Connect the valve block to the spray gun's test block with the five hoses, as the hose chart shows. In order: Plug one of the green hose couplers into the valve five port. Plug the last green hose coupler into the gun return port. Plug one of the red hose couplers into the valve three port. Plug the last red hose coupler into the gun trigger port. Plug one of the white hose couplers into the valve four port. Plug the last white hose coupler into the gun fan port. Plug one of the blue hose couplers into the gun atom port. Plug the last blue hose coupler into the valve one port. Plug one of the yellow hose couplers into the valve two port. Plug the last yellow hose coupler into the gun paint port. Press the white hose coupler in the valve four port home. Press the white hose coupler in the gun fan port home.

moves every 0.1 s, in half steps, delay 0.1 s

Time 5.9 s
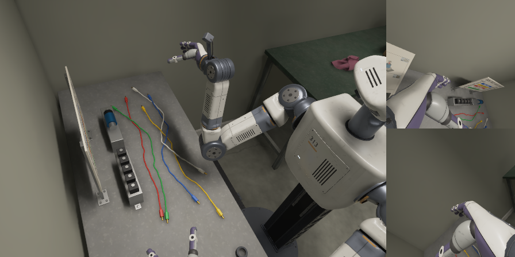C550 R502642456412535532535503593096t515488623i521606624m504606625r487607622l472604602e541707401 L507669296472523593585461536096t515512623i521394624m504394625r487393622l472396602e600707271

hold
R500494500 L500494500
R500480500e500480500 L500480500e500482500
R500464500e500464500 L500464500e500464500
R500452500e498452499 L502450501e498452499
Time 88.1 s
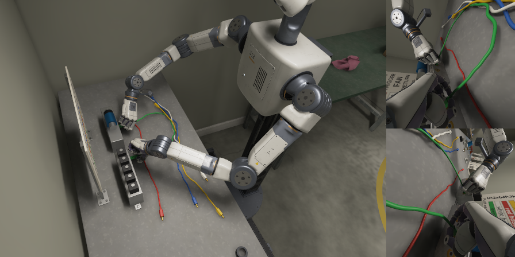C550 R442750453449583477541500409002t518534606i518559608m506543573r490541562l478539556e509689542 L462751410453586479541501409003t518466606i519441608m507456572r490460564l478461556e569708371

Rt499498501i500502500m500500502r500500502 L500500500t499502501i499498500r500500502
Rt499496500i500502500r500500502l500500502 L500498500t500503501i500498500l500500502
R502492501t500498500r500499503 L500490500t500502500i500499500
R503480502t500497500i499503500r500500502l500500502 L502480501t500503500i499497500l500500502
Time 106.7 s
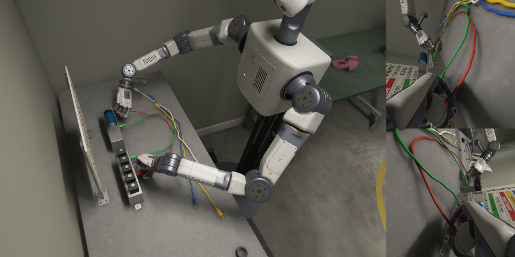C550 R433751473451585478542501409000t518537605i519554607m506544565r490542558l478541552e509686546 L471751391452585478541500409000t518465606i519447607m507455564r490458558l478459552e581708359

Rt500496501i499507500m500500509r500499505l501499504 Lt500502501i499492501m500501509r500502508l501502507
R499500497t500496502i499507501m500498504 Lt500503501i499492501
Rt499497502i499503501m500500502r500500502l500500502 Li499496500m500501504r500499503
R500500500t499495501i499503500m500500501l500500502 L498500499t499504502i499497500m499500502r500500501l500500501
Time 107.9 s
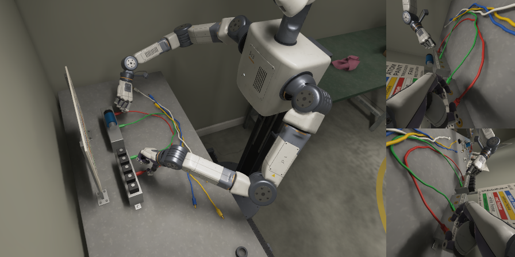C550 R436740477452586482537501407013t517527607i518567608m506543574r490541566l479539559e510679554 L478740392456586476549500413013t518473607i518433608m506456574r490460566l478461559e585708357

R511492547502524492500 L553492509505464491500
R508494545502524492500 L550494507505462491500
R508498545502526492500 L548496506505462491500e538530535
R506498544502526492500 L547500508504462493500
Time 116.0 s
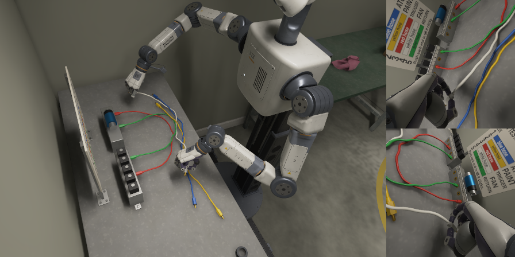C550 R448741500476597509475503403002t517534606i519558607m507545562r490543556l478542551e519665570 L515742393500595470598494482003t518466606i518441607m506455563r490457556l478458551e608721369

R512494430496472479500m500500501 L453488509513536494500t501483490i503515491
R514498427499470483500t501509495i501492495 L454492510508536495500t502482489i504517489
R515498425498470487500 L454494510505536496500
R516500423499468495500t501508496i501493496 L452496513502538497500t502481489i503518489
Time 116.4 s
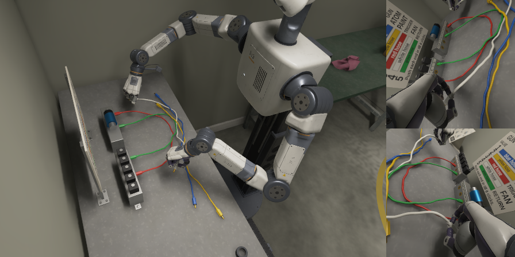C550 R452740483489599503498503400003t518534606i518558607m507545563r489543555l478542551e512672560 L504740395497597477588492454002t518465606i518442607m506455563r490457556l478458551e598717364

R518502420499468502500 L451496515500538500500i504518489
R516504421498468508500t501510495i502491495e471520455 L451498515496538502500
R515504422496470514500t501509496 L454502514492536505500
R511506427496472518500t501511495i502490495 L454504514491536506500
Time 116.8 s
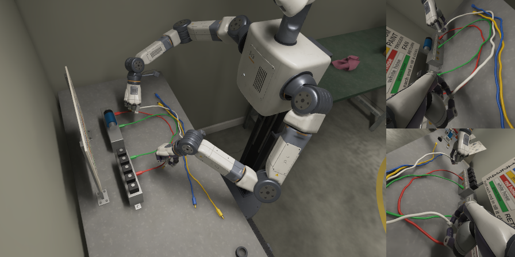C550 R455741469486599499519502402003t518534606i518558607m507545563r489543555l478542551e506677551 L495740398491597477575491434002t518465606i518442607m506455563r490457556l478458551e587713362

R512508430492474521500t502513493i502488493 L456506515492536509500
R510510434491476523500t502515492i502486492 L457510513490534513500
R510512434490478524500t502516491i503485491 L455514512489534514500
R507516434488480523500 L454516510490532517500
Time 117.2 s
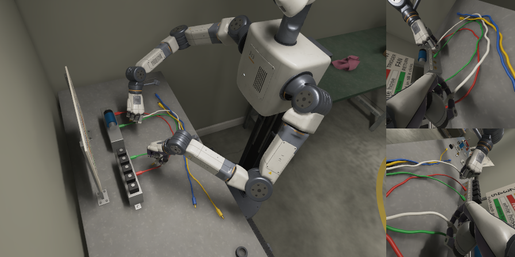C550 R457742454472595490536501407002t518535606i520558607m507545563r489543555l478542551e505682544 L485741400478594473557490418002t518465606i518442607m506455563r490457556l478458551e580709362

R503520434488484523500i501485490 L455518508491532518500
R497526440489490522500t503518490i502483489 L456524506491526518500
R493528446490496520500t502516491i502485490 L457528502491514518500
R486528461492498514500t503517491i503484490 L463530499493506515500
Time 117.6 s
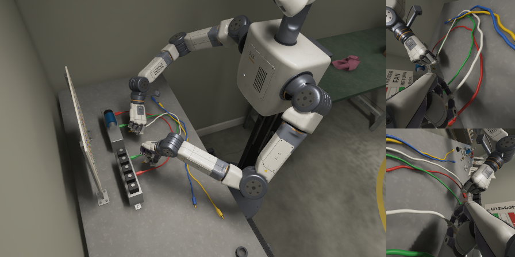C550 R456747439457588479545501411002t518535606i519558607m507545563r489543555l478542551e505688537 L474746402460587472540489409002t518465606i518442607m506455563r490457556l478458551e575708363

R485524475495500509500t503518490i503483489 L470528496495502511500
R487516487t503516491i503485490 L480520495t502482490i504517490
R494508494t502514492i503486491 Lt501487493i503513493m500500499l500499499
R498500499499500502500t501509495i502490494m500500499l500501499 Lt500491496i502509496r500499499
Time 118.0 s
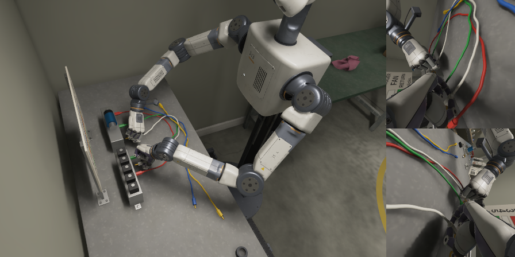C550 R453751435454586477545500411002t519535606i518558607m507545563r489543555l478542551e505691533 L469751401456585471540489409002t518466606i518442607m506455563r490457556l478458551e574708365

R502500501t500507497i501493496 L500498500t501491496
hold
R500500500l501500501 Lt501490495m500500501l500501501
hold
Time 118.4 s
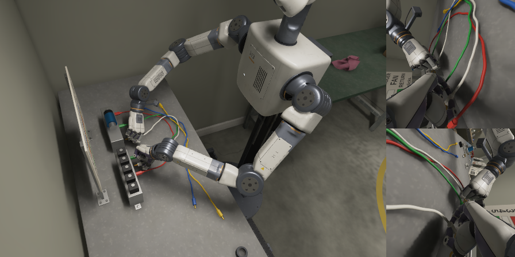C550 R454751435453585476546500411003t518534606i518558607m507545562r489543555l478543550e505691534 L469750401456585471540489409003t518466607i519442608m506455562r490456555l478457550e574708365

hold
hold
hold
hold
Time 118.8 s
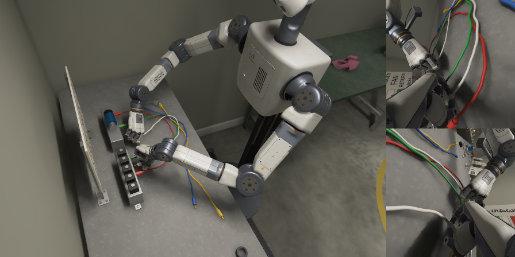C550 R453751435453585476545500411003t518534606i518558607m507545562r489544555l478543551e505691534 L469750401456585471540490409003t518466607i519442608m506455563r490456555l478458551e574708365

hold
hold
hold
R497498498503506495500 L496500500502498497500
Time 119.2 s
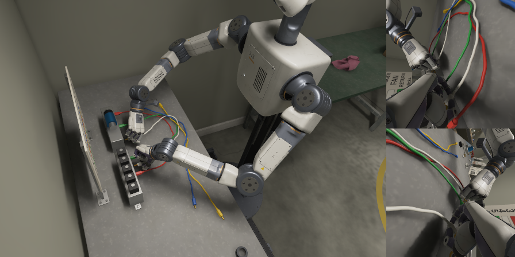C550 R453751435453585476546500411003t518534606i518558607m507545562r489544555l478543551e505691533 L469750401456585471540490409003t518466607i519442608m506455563r490456555l478458551e574708365

R493496496506510490500 L493500500504494493500
R491496495 L489500498
R493500496502504497500 L490500497
R493500496 L491500495
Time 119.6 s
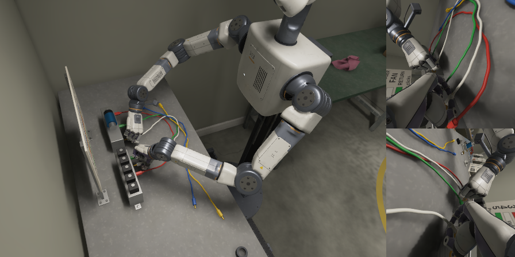C550 R452751435456588481541501409003t518534606i518558607m507545562r489544555l478543551e504690531 L468750401459587471542490410003t518466607i519442608m506455563r490456555l478458551e572707366

R493500496 L491500495t501488494i501511494r500500501l501500500
R490500497498500499500 L490500497502500501500t501486493i501513493
R489500495496500500500 L489502495504500500500t501488494i502511494
R488500497492500498500 L488502493506498501500t501489494i502510495
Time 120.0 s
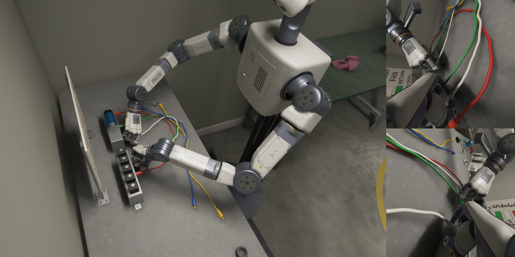C550 R451750434457588480541500409003t518534606i518558607m507545562r489544555l478543551e504691530 L467750400459587472542491410003t518466607i518442608m506455563r490456556l478458551e571707366

R488500497t501510495i502492496m500500501l500499500 L486500492505498503500t501487493i502512494
R486502496506500501500t501512494i502491496 L486502492494500499500t501485492i501513493
R485500493515500507500t501514492i502489494e482482484 L486502492485500493500t501483491i502515491
R485500493505500503500t501515492i502487493e489488491 L486504492493500496500t501481489i502517489
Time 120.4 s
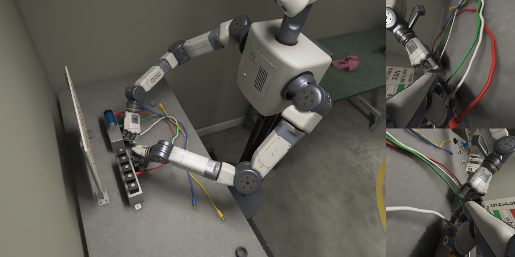C550 R450750434456588482541502409002t519534606i519558607m507545563r489544555l478542551e502690528 L466750400460587471541489410003t519466607i519442608m506455563r490456556l478458551e569706366

R486500496492502498500t501517491i503485492 L486504492507498504500t501479487i503518488
R493504500t501518490i503483490 L490504494507496504500
R496502502500500500500 L495502497498496499500
R497502501503500502500i504483489
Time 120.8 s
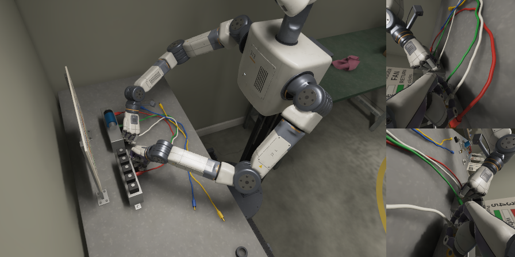C550 R449750433457588479541499409002t519535606i519558607m507545563r489544555l478542551e503690529 L465750399458587473542492409002t518466606i520442608m506455563r490456556l478458551e570706366

hold
Rt501514492i502486492m500500499
hold
Rt502516491i503485490 L494502499
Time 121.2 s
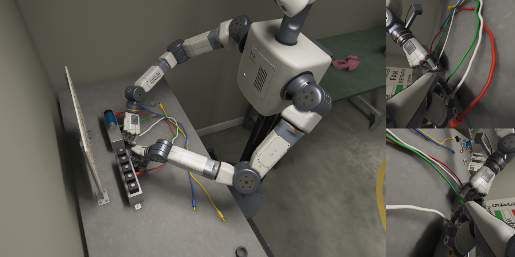C550 R450750433456588481541500409002t518535606i518558608m507545562r489544555l478542551e503690529 L466750399459587472542491410002t518466606i519442608m506455563r490456556l478458551e570706366

Rt501508496i502492496 Lt501489495i501510495
Rt500500499i500499500m500500501 Lt500499500i500501500
Rt499498500i499502500 Lt500502500i500498500
Rt500496502i499504500 Lt500504500i500496500
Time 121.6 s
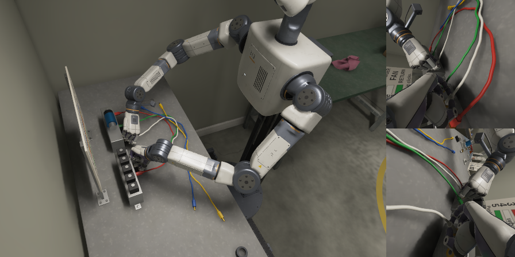C550 R449750433456588481541500409005t518533606i518560608m507545563r489544555l478542551e503690529 L465750399459587472542491410005t518468607i520442608m506455563r490456556l478458551e570706366

Li500496500
Rt500497501 Lt500503500
Rt500500499i500502500m500499502r500499502l500500501 Li499495501
Rm500499505r500499504l501499504 Lt499503500
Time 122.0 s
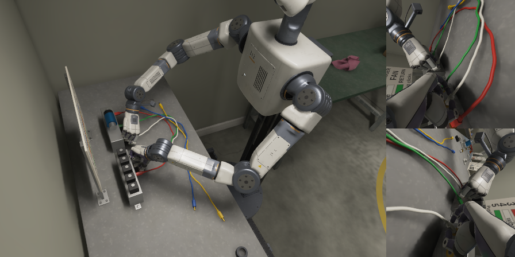C550 R449750433456588481541500409009t518530607i518563608m507545564r489543556l477542551e503690529 L465750399459587472542490410005t519468606i520441607m506455563r490456556l478458551e570706366

R508502502t500500499m500500506r500498507l501497504 L503506502497500501500t499504500i499494501
R522504506499498502500m500500506r500499504l501499504 L517508510496502502500i499493502
R525506508m500500506 L522508514496502502500t500505501
R516502508499500502500m500499504r500500502l501500502 L516508512497502501500i500495502
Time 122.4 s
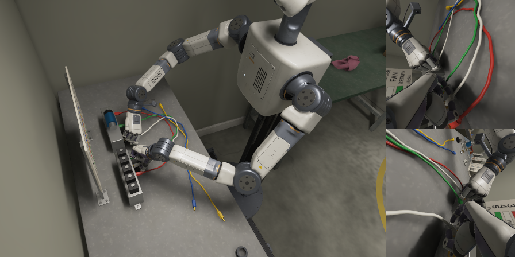C550 R453751434456587480542500409009t518530606i518564608m507544571r490542561l478540555e504690532 L468750400458586470541489410011t518472606i519437607m506455563r490456556l478458551e572707366

R505500503l500500502 Lt501499501
Rm500500501 Li500497501
Rm500500501r500500502l500500502 Lt500497500
L502502504m500501502r500501501l500501501
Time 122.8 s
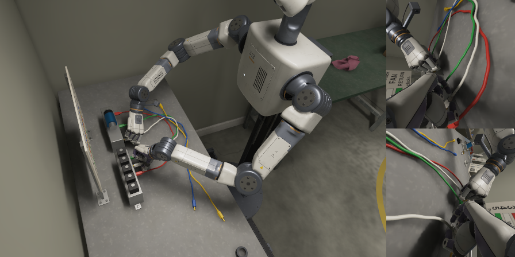C550 R453751434455587480541500409009t518530606i518564608m507544573r490541564l478540558e504690532 L468751401457585470541489410010t518471607i519436608m506455563r490456556l478458551e573708366

R499500502
R498500503t499505500i500495500r500499502l501499501 L502504504t499496500i499503501m500502511r500503510l501502509
Lt500496500i500505500l501502508
Rt500504500i500495500l501500501 Lt500496500i500505500
Rt500502500i500495500 Li501506499
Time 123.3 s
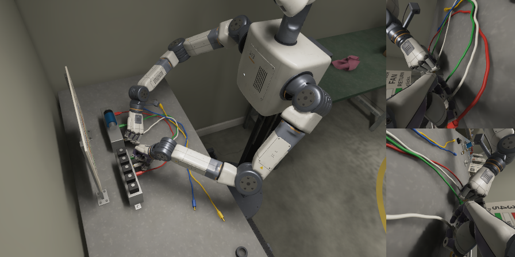C550 R453751435455587480541500409003t517534606i518560608m507544574r490541566l479539559e504690533 L468751401457585470541489410004t518467607i518440608m506457573r490460565l479461559e573708366

Ri501495500 Lt500498500i501505500
Rt500502500i501495500 Li501505500
Rt500497500i501495500 Lt500503500i501505500
Rt501506497i501493496m500500499r500500499l500500499 Lt500501499i500501499
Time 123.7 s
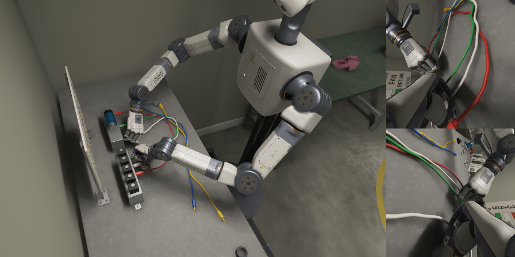C550 R453751435455587480541500409000t517534607i519555609m507544574r490540566l479539560e504690533 L469751401457585470541489409000t518466607i519445609m506457574r490460566l479461559e573708366

Rt502515492i503486491m500500497r500500497l500500497 Lt501492495i501508495m500500499r500500499l500500499
Rt503522487i504482486 Lt502483491i503513490m500500497r500500497l501500497
Rm500500497r500500497 Lt503480488i504517487
R498498496498500499500m500500497r500500497l501501498 L497498498502500501500i504517488m500500497r500500497
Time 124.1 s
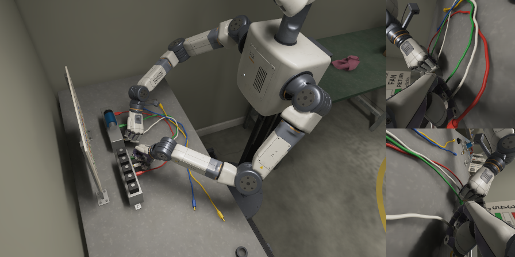C550 R453751435455587480541500409000t518537606i519553608m507544571r490540563l479539557e504690533 L469751401458585470541488409000t518464606i519447607m507457571r490460564l479461557e573708366

R494496494497500498500m500500497l501501498 L493496496503500502500t502483490i504516489m500500497r500500497l501500497
R490496494494500499500m500500497r500500497l501501498 L488494493505500503500t501487494i502512493m500500497
R485498493492500498500m500500497r500501497l500500498 L483494490507500504500t501488494m500500497r500500497
R481500493490500497500 L479496488509498505500t502486492i503514491m500500497r500500497l500500498
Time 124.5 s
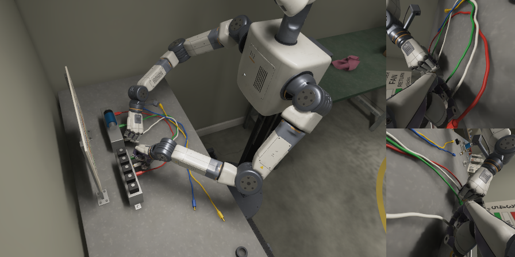C550 R453751435456587477542497409000t518537605i519553607m507544567r490540560l479540555e505691532 L468751401457586473541491409000t518464606i520447607m507457568r491460561l480461555e573707366

R477500491492500498500m500500497r500501497l500500498 L478500486507498504500t501484491i502516490m500500497
R477500491502500504500 L478500486497500501500t502482489i503517488m500500497r499499497l500499498
R476500490514502508500 L476498485486500496500t502481489i504518488
R476498490520502510500m500501498r500501498l500501499 L476500485479500492500m500499498l500499499
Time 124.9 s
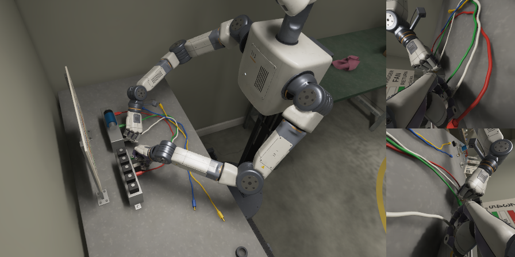C550 R452751434457587476542496409000t518537605i519553607m507544564r490541557l478540552e504691530 L467751401456586474541493409000t519463605i519447607m507457565r490459558l479461552e571707366

R476498490518502509500 L476500485479498492500r500499499l500499499
R477500491503500502500 L476500485496498500500
R479500492489500495500 L479502485512498507500
R486502496e501500505 L483500485m500499499r500498499l500499499
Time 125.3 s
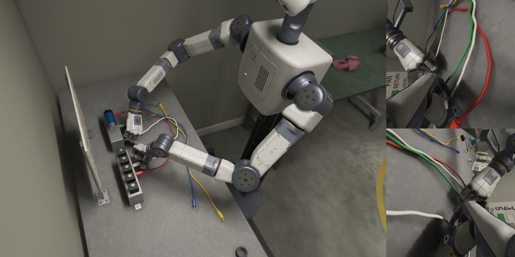C550 R451751434454587482542504409000t518537605i519553607m507545563r490542556l478541552e503690529 L467751401459585467540485410000t519463605i519447607m507456563r490459557l479459551e571706366

R492500498e498494508 L487498490
R495498497
L491498495
hold
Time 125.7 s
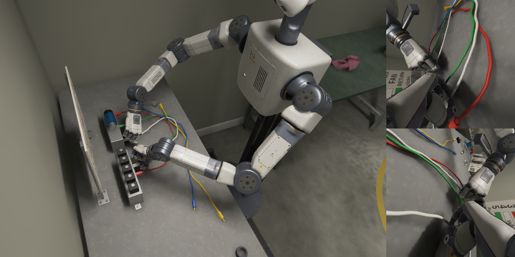C550 R451751434455587480542500409000t518537605i519553607m507545563r490542556l478541552e503689531 L467751401457585470541489409000t518463605i519447607m507455562r490457556l478458550e571707366

R493500496
hold
hold
R497500498t502519489i504483488r500501500l500501499 L493500496500500500500t502482489
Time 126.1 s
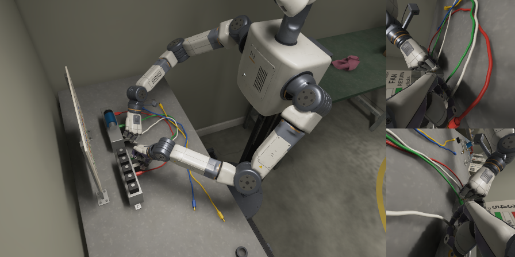C550 R451751434455587480542500409000t518537605i519553607m507545563r490542556l478541552e503689531 L467751401457585470541489409000t518463605i519447607m507455562r490457556l478458550e571707366

R498500499t501514493i502488492m500500503r500500501l500500501 L497500498t501486493i503512492m500500502r500501502l500501501
Rt500504498i500499498m500499506r500498506l500499503 Lt500496498i501501497m500502507r500501504l501502505
Rt499497501i499507500m499499510l501497506 Lt499502501i499494500m500501507r500504507l501503506
Rt499496501i498508500m499499508r500498508l501498506 Lt499504501i499492500m500501509r500502508l501501507
Ri499507500m500499504 Lt499504502i499493501
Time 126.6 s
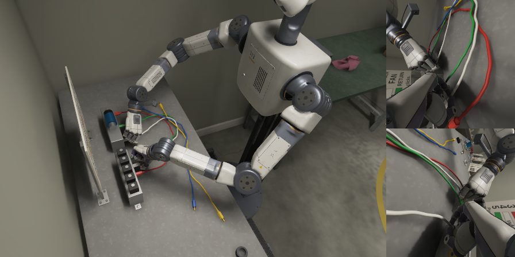C550 R451751434455587480542500409000t518535605i519557607m506543570r490540561l478539555e503689531 L467751400457585470541488409000t518464605i519444607m507456569r490460561l479461555e572707366

Rt500497501i500503501m500500502r500501503l500500503 Lt499503501i499494501m500501504
R500498500t500496501i500503501m500500502r500500502 L497498501t500504501i499492502m499500502l500500502
R500490500r500500501 L498490503t500502500i498492502r500500501
R501482503t500496500i499503500 L500480504t500503500i498491502
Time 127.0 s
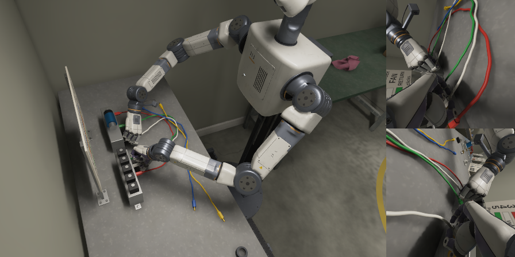C550 R451750434455587480542500409007t517531607i518563608m506543574r490540566l478539559e503689531 L467750400457585470541489409006t517469607i518438607m506457574r490460565l479461559e572707365

R502468504t500498500 L501468505i498493501
R506458506500502500500t500497499i499503499 L506458501498498499500t500504500i499494500
R507460519501506498500t500498500 L523460493499494497500i500500499
R510468537503510495500i500502500 L543466484503488495500i500503499
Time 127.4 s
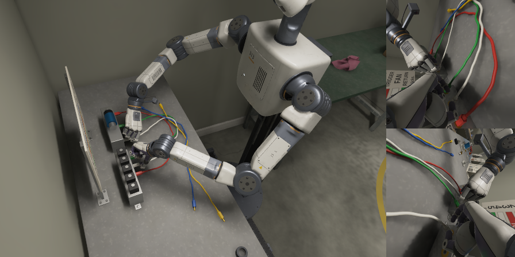C550 R452743435455587480541500409012t517528606i517566608m506543575r490540566l478539559e502686535 L468743400458585469541488410014t517472607i517429608m506457574r490460566l479461560e572706363

R511478556504520493500 L558480474506476494500
R509486562505530491500 L563488466507466492500i500502500
R507492565503534490500 L562494463507462492500i500501500
R504496563503534490500 L557496464506462494500e553520497
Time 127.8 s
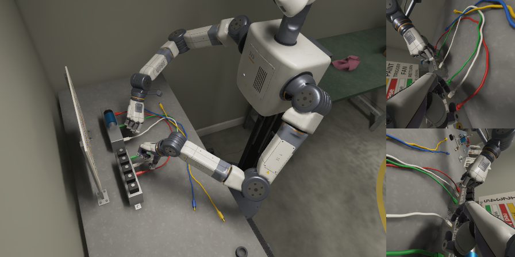C550 R454739448457590491523501403014t518527607i517567608m506543575r490540566l478539559e505682545 L482739394469589466560490420014t517473607i517432608m506457574r490460566l479461560e582709359

R502500562502536492500 L554500465506462494500e555522503
R501502559501536494500 L554502465507460497500
R501502559502536497500 L554502465505460499500
R502504558502536501500 L556504466502460501500
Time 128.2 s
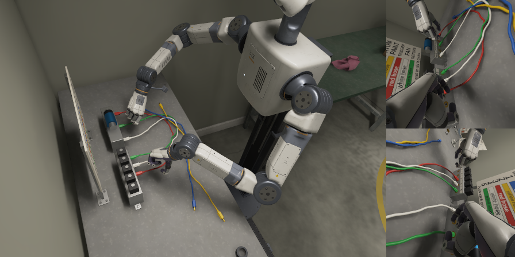C550 R455739459461592502501502400014t518527607i517567608m506543575r490540566l478539559e510679554 L492739387479591463577492437014t517473607i517432608m506457574r490460566l479461560e594713360

R502506558501538503500 L554506465501460503500
R502508558501536505500 L553506467498462503500
R501508557502536508500 L551508466495462504500
R502510555504534509500 L551510466494462506500
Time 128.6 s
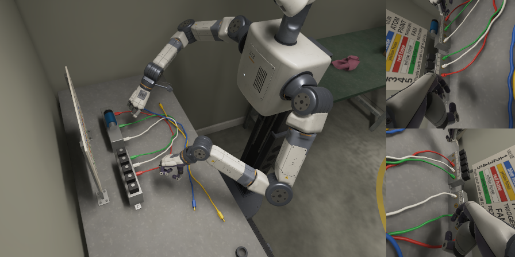C550 R455740472460591513475502403014t518527607i517567608m506543575r490540566l478539559e517678561 L504740380488590459592494461014t517473607i517432608m506457574r490460566l479461560e606717362

R503512553504534512500 L554512465491462506500
R502514555506534513500 L554514465489462507500
R502516555505534515500 L553518467487462506500
R500520554507532516500 L552520468485464505500
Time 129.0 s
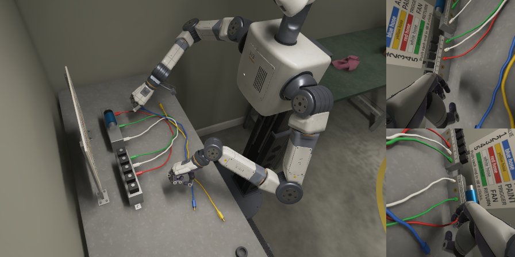C550 R455743486457586527449501414014t518527607i517567608m506543575r490540566l478539559e523680565 L517743371497587451600498491014t517473607i517432608m506457574r490460566l479461560e617719367

R500526549508530514500 L550526467486466503500
R502532543509528512500 L546532470487468502500
R502536532506520509500 L535540477490476501500
R502536520506514506500 L524540484493484500500
